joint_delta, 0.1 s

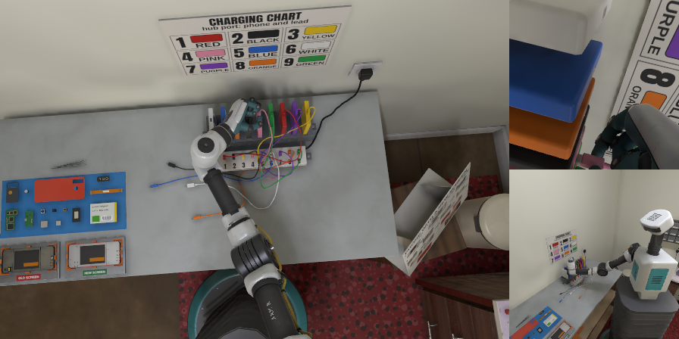R joints 41 13 41 -65 -71 23, 546 -528 1002, -46 -77 -44, 83 -54 9, 0, tips 16 36 105, 19 57 107, 6 45 62, -10 43 56, -22 42 51. Torso joints 430. Base. Camera 283 -297 2091, 14 -10 -99, -63 -78 -1

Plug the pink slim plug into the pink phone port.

R488501514506507494501t504518490i504481488m500499501r500499500l500500500 B500500500
